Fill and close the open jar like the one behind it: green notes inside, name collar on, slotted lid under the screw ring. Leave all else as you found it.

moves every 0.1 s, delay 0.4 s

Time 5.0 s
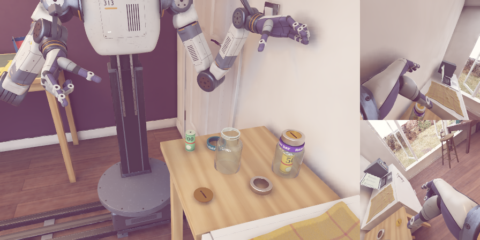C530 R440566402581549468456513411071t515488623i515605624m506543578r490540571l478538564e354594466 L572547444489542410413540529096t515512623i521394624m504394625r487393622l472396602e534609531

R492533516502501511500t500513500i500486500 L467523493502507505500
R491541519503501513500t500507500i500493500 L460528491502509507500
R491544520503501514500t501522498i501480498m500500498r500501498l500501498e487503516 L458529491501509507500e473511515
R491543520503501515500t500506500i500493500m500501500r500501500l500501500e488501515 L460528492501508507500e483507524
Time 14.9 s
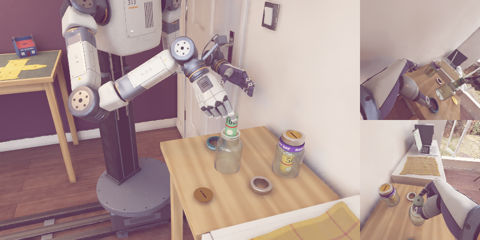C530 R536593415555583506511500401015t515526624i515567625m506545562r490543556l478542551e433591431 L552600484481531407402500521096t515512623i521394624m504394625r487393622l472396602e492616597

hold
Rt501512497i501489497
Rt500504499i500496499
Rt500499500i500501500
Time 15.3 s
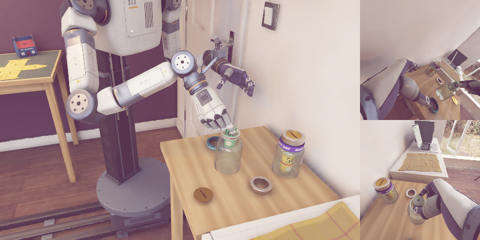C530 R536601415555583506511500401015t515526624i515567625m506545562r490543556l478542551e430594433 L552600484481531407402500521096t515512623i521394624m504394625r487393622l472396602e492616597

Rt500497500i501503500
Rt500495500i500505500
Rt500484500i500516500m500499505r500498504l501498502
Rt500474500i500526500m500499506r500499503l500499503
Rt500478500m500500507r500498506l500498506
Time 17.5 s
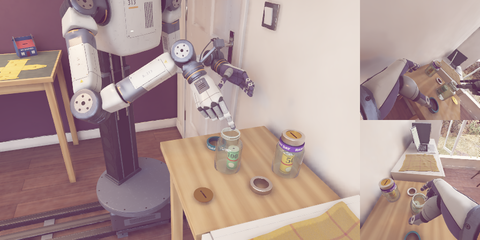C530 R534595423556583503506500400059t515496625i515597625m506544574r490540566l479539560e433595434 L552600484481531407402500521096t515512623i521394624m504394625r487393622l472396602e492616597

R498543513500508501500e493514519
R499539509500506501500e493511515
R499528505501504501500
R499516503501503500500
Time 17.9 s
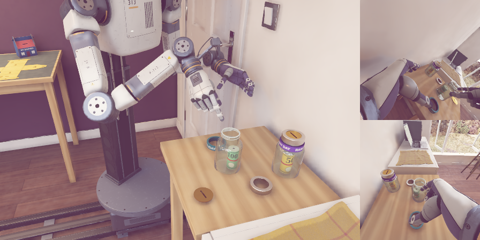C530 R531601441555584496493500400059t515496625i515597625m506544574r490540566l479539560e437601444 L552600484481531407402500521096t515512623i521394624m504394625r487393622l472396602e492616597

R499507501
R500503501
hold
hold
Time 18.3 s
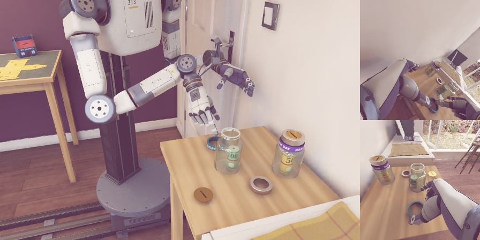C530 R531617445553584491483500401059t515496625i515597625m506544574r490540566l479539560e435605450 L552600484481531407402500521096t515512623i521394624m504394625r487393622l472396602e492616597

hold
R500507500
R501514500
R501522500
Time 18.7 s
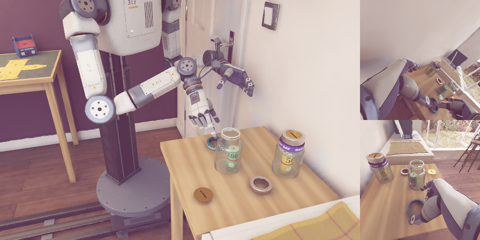C530 R530619445553584491482500402059t515496625i515597625m506544574r490540566l479539560e435606451 L552600484481531407402500521096t515512623i521394624m504394625r487393622l472396602e492616597

R502525500
R502523500e496502501
R501516500
R500511499
R500509500
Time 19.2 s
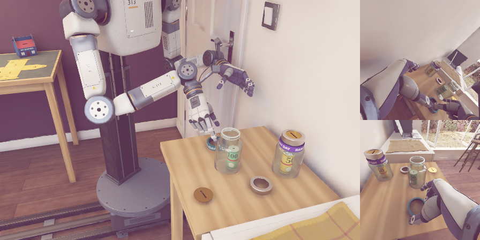C530 R531624445553584490482500402059t515496625i515597625m506544574r490540566l479539560e433607453 L552600484481531407402500521096t515512623i521394624m504394625r487393622l472396602e492616597

R500505500
R501502500
hold
hold
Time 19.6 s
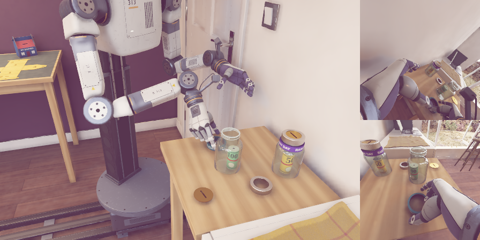C530 R531632445553584491482500402059t515496625i515597625m506544574r490540566l479539560e432608453 L552600484481531407402500521096t515512623i521394624m504394625r487393622l472396602e492616597

hold
Rt500504500i500495500
hold
Rt500504500i500495500
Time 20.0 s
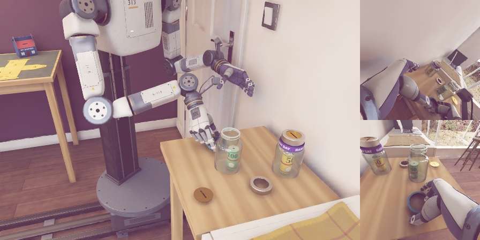C530 R532633445553584491482500402059t515496625i515597625m506544574r490540566l479539560e431608454 L552600484481531407402500521096t515512623i521394624m504394625r487393622l472396602e492616597

Rt500504500i500495500
Rt500504500i500495500
Rt500504500i500495500
Rt500504500i500495500
Rt500504500i500495500
Ri500495500
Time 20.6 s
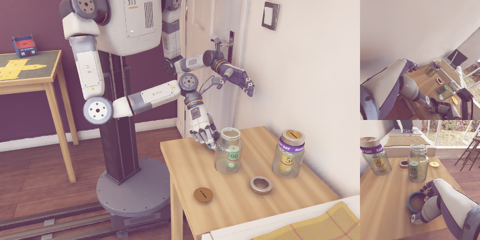C530 R532633445553584491482500402049t515502625i515589625m506544574r490540566l479539560e432608454 L552600484481531407402500521096t515512623i521394624m504394625r487393622l472396602e492616597

Rt500504500m500500499r500500499
Rt501509500i501491500m500500497r500500497l500500498
Rt501515500i501486499l501500497
R500496500m500500497r500500497
R500489500t501515499i501485498m500500497r500500497l501501497
R500476499500499500500m500500497r500500497
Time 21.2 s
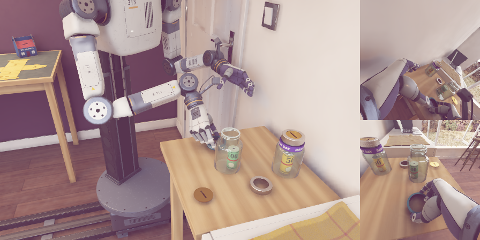C530 R532633445553584491482500402043t515506625i515584625m506544574r490540566l479539559e432608454 L552600484481531407402500521096t515512623i521394624m504394625r487393622l472396602e492616597

R500462497500498500500m500500497r500500497l500500498e508492489
R501451496500496500500i501486499m500500497r500500497l500500498e512489485
R501447495500496500500e515488485
R501446491500495500500m500500497r500501498l500501498e516486484
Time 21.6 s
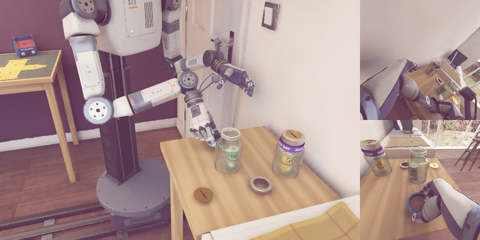C530 R532630445553584491482500402041t515507625i515583625m506544569r490540561l479540556e432608453 L552600484481531407402500521096t515512623i521394624m504394625r487393622l472396602e492616597

R502447485500495500500e516483482
R504459474500495500500e509482480
R507475459500495500500m500501498r499501499l500501499e499483477
R508493451500495500500
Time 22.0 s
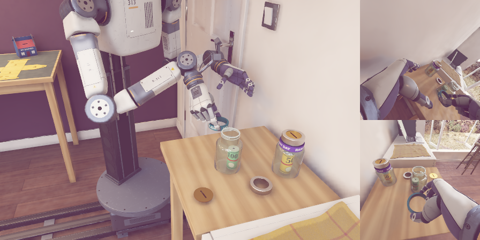C530 R532610443554584493487500401041t515507624i515582625m506544566r491540558l479540553e436604448 L552600484481531407402500521096t515512623i521394624m504394625r487393622l472396602e492616597

R507504451500496500500
R506508461500497500500r500501499
R504507475499498500500
R502505487
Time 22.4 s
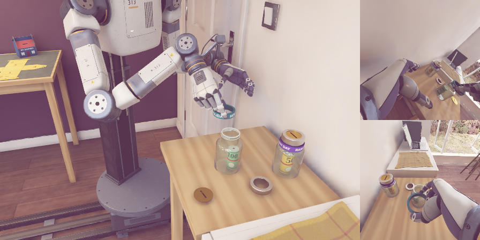C530 R534595430554584497495500400041t515507624i515583625m506544563r490541557l478541552e440597440 L552600484481531407402500521096t515512623i521394624m504394625r487393622l472396602e492616597

R501503495
R500501498
hold
R500500500
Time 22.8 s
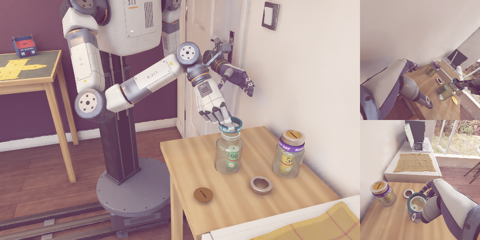C530 R536597416553585499499500400042t515507624i515583625m506545563r490542556l478542551e436594435 L552600484481531407402500521096t515512623i521394624m504394625r487393622l472396602e492616597

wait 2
R501505499
R502509497
R502512498
R501514499
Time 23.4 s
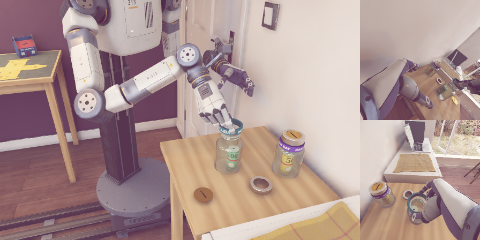C530 R536598415554584499499500400042t515507624i515583625m506545563r490542556l478542551e435594434 L552600484481531407402500521096t515512623i521394624m504394625r487393622l472396602e492616597

R500515500e493502501
R500514500
R500513500
R500511500
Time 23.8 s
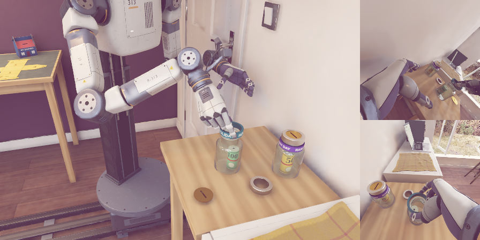C530 R537601414554584499499500400042t515507624i515583625m506545563r490542556l478542551e435595435 L552600484481531407402500521096t515512623i521394624m504394625r487393622l472396602e492616597

R500506500
hold
hold
Rt500515500r500501500
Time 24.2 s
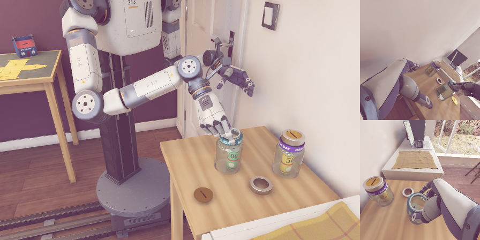C530 R537607414554584499499500400042t515507624i515583625m506545563r490542556l478542551e433596436 L552600484481531407402500521096t515512623i521394624m504394625r487393622l472396602e492615597

Rt500511500i501491500m500500501
Rt500501502i500501502m500499503r500500501
Rt501494501i500514501m500499506r500499502l500500501
Rt500483499i500518499m500501507r500498506l501498505
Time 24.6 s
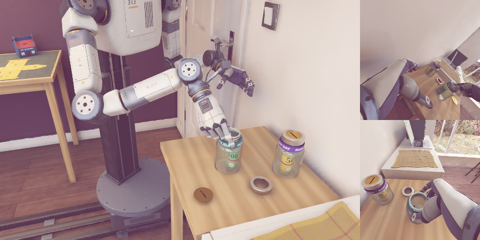C530 R537609414554584499499500400042t515507624i515583625m506545563r490542556l478542551e432596436 L552600484481531407402500521096t515512623i521394624m504394625r487393622l472396602e492615597

Rt500484498i500516497m500499504r500497506l501498507
R500501500t500489497i500509497m500500502r500499507l500499503
Rm500500503l500500502
Rm500500504r500500502l500500502
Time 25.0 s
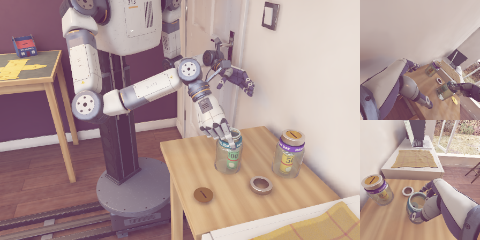C530 R537608414554584499499500400050t515503626i515593627m506544567r490542558l478542552e432596436 L552600484481531407402500521096t515512623i521394624m504394625r487393622l472396602e492615597

Rm500500504r500500501
Rt500499500m500500505
Rm500500506l500499501
hold
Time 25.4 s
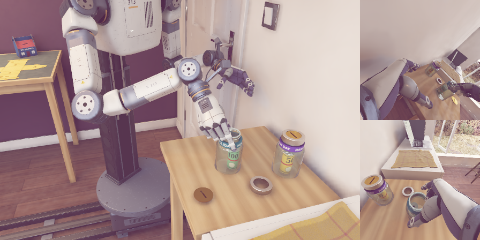C530 R537608414554584499499500400069t515489623i515602625m506544570r490540566l479540558e432596436 L551600484481531407402500521096t515512623i521394624m504394625r487393622l472396602e492615597

Rm499501505
hold
hold
Rm500502503
R501501499t500515501i500491500m500501501 L500501496t500498500i500501500m500501500r500502500l500501501
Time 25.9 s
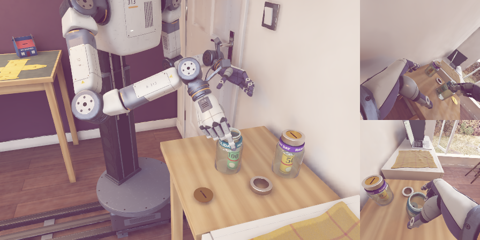C530 R537608414554584499499499400069t515488623i515601625m506543575r490540566l478539560e432596436 L551600484481531407402500521096t515512623i521394624m504394625r487393622l472396602e492615597

R501495499t500517499i500489500m500501500 L498504488t500492502i500504501m500502500e505502494
R501485499t500515496i500490498m500500499 L495508476t500499500i500501500e510502489
R500473500i500492492 L493512463e513503480
R495470494500496501500t500504494 L490514453e513503471
R485476477498490503500t500503496i500498496 L489516449e513502467
R475486460496484505500t500506497i500497501m500500499r500500499l501500499 L489516449e509501464
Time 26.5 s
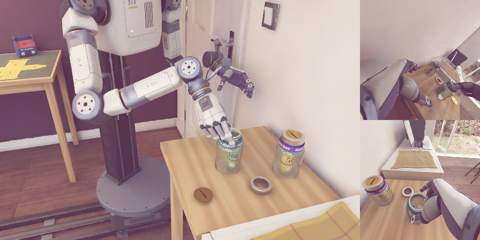C530 R537606414553585499499500400050t515503623i515591625m506544575r490540566l478539560e433596436 L551601481480531407402500521096t515507624i521397625m504395625r488395622l472397603e492616596

R470494453495480507500t501500498i500500498m501500500r499500500l501500500 L489516449e499501458
R470502455494477508500t499499499 L488516450e490500455
R476509464493474509500 L489515453e490497457
R483515473492471510500m499500500 L492512461500499500500e499496467
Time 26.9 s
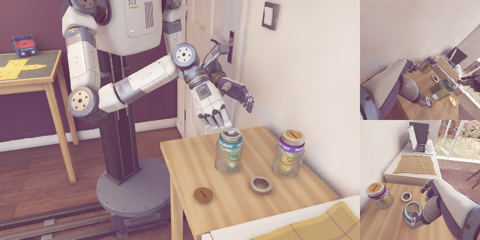C530 R533596408551586502508498400040t515509617i515585618m506543574r490540566l478539560e432591431 L547607461480531407402500521096t515510623i521396624m504396625r488395622l472397603e498617585

R490519481492471510500r501500500 L495509473e506496480
R494522488492471510500 L497505485e507497490
R497523493492471510500 L499502494e503499496
R498524495492470510500 Le501500499
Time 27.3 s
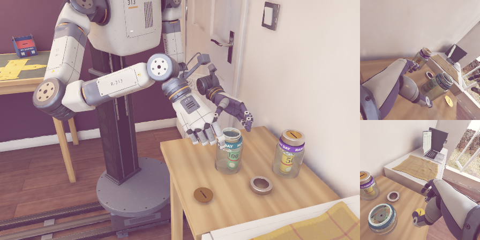C530 R521598392537592510543492410039t515510615i515584616m507543574r490540566l479539560e415582421 L542613441480531407402500521096t515510623i521396624m504396625r487395622l472397603e496617567

R498525496492471511500
R499525496492472510500
R500523497493473509500
R499520498494477508500
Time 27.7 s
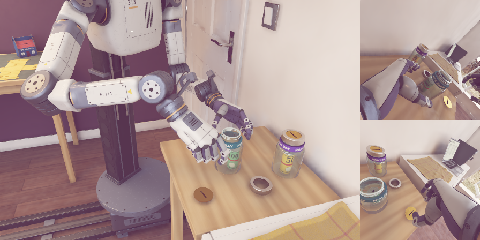C530 R518607387519598511577492437039t515510616i515585616m506543574r491540566l479539560e410575417 L541615435481531407402500520096t515510623i521396624m504396625r487395622l472397603e498615561

R499513499495484506500
R499507499497490503500
R500503500499495502500
R500502500
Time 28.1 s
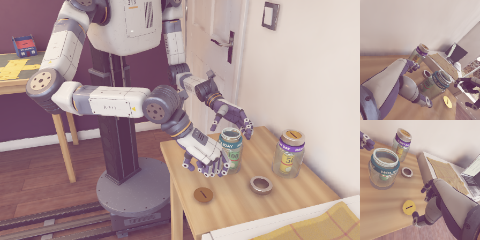C530 R517617385502600504596500472039t515510616i515585616m506543574r491540566l479539560e415573416 L541615435481531407402500520096t515510623i521396624m504396625r487395622l472397603e498615561

R500501500
hold
hold
hold
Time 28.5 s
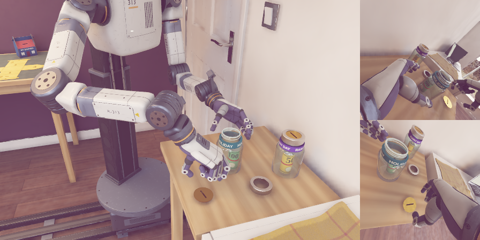C530 R517620384496600501599504485039t515510616i515585616m506543574r491540566l479539560e418573415 L541615435481531407402500520096t515510623i521396624m504396625r488395622l472397603e498615561

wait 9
R500509500
R500519501
R500528501
R500530500
R500526501
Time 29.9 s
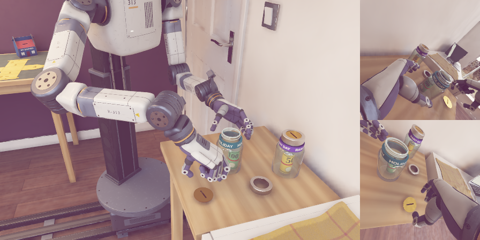C530 R517620384496600501599504484039t515510616i515585616m506543574r491540566l479539560e418573415 L541615435481531407402500520096t515510623i521396624m504396625r488395622l472397603e498615561

R500519501
R500513500
R500510500
R500506500
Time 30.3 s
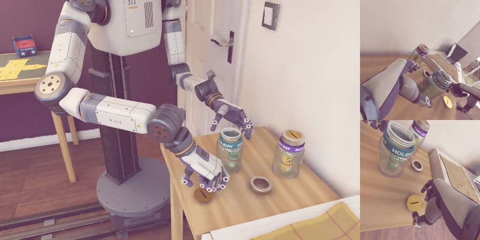C530 R517630385496600501599504485039t515510616i515585616m506543574r491540566l479539560e419577418 L541615435481531407402500520096t515510623i521396624m504396625r487395622l472397603e498615561

R499506500
hold
hold
Ri499501502
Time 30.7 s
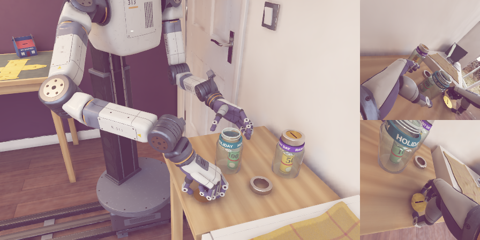C530 R517636385497600501599503485039t515510616i515584616m506543574r491540566l479539560e420579419 L541615435481531407402500520096t515510623i521396624m504396625r487395622l472397603e498615561

Ri499502502
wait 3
Ri500503502
hold
Ri500504502
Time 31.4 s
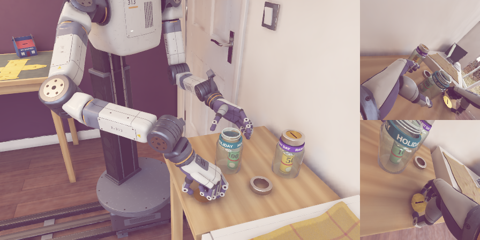C530 R517636385498600500599502485039t514509616i515583616m506543574r491540566l479539560e420579419 L541615435481531407402500520096t515510623i521396624m504396625r487395622l472397603e498615561

Ri500504501
hold
Rt501504495i500498493
Rt501505493i500496493
R499505500t501505493i501495493
Rt501504496i501494497
Rt500500502i500498501
Rt499502503i500496501m501500498r499501498l500501498
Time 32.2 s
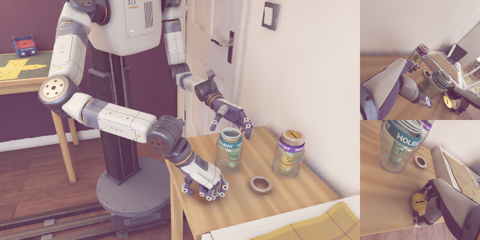C530 R517637385498600501599503485036t515512613i515582612m506543574r491540566l479539560e420579419 L541615435481531407402500520096t515510623i521396624m504396625r487395622l472397603e498615561

Rt499503502i500496500m501500497r500500497l500500497
Rt500504500m500500497r500500497
Rm500500497r500500497l501500497
R500499500m500500497r500500497
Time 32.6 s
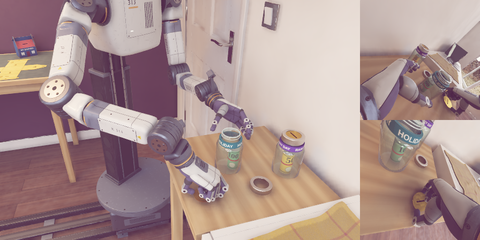C530 R516637385496600501599504484032t516514610i516579610m506543574r490540566l479539560e420579419 L541615435481531407402500520096t515510623i521396624m504396625r487395622l472397603e498615561

R500496500m500500497r500500497l501501498
R500493499m500500497r500500497l500500498
R500490499m500500497l500500498
R500486500t500503499m500500497r500501498l500501498
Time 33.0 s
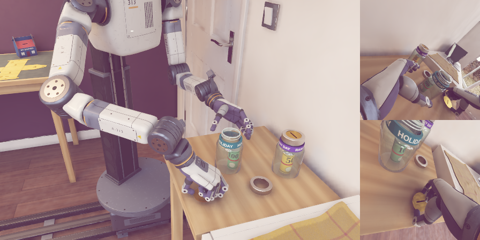C530 R517637385496600501599504484031t515515610i516578610m506544570r490540562l479539556e420579419 L541615435481531407402500520096t515510623i521396624m504396625r487395622l472397603e498615561

R500486501m500501498
R500491500
Rr499502499l500501500
R500499500
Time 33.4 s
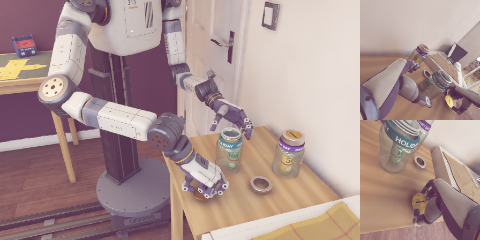C530 R517634385496600501599504484030t515515611i516577609m506544566r491540559l479540553e420578419 L541615435481531407402500520096t515510623i521396624m504396625r488395622l472397603e498615561

hold
hold
hold
hold
hold
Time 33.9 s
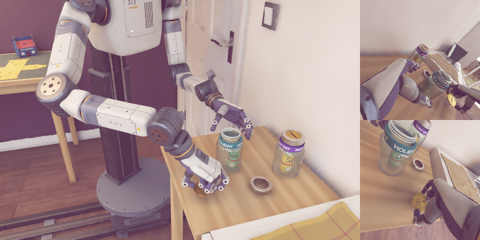C530 R517631385496600501599504484030t515516610i516577609m506544565r490542557l479541552e419577418 L541615435481531407402500520096t515510623i521396624m504396625r488395622l472397603e498615561

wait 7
R502492503500499500500
R504483506500498500500
R507469509500497500500
R510459513500497500500
R512453516500496500500
R512453517500496500500
